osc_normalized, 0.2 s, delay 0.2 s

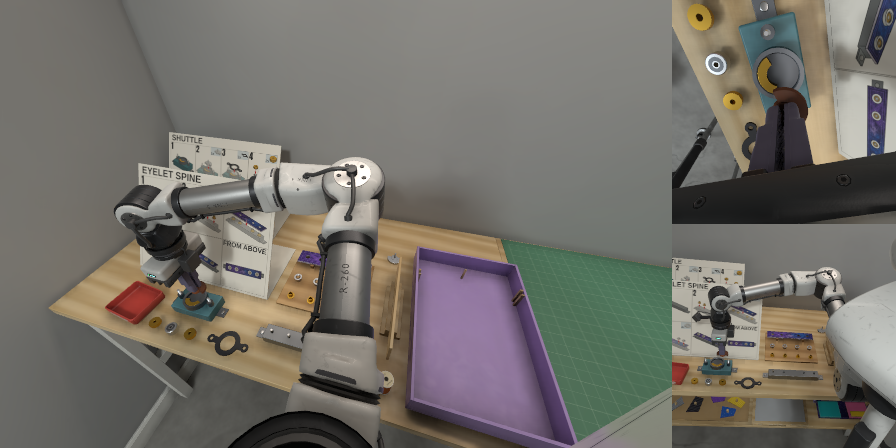R 688 169 103, 1 0 -100, 82 -57 1, 4. Base. Camera 250 -28 590, 71 -25 -65, -33 -94 0

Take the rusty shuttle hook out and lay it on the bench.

[-0.121, -0.201, -0.077, 0.000, 0.000, 0.000, 1.00, 0.000, 0.000, 0.000]
